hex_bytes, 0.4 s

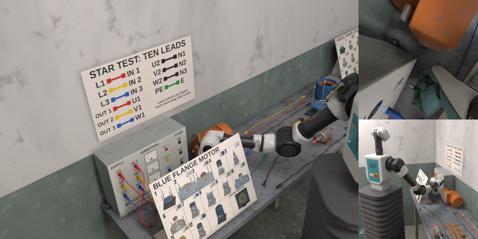R -77 965 1064, -83 49 -28, 38 85 37, 0, tips 19 35 106, 22 54 108, 7 45 62, -10 43 55, -22 42 50. Base. Camera 1004, -5 52 85, 100 9 0

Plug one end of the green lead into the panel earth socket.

7517F079A800800800FFF81080C7FE8047F07FA800800800800800800800800800800800800
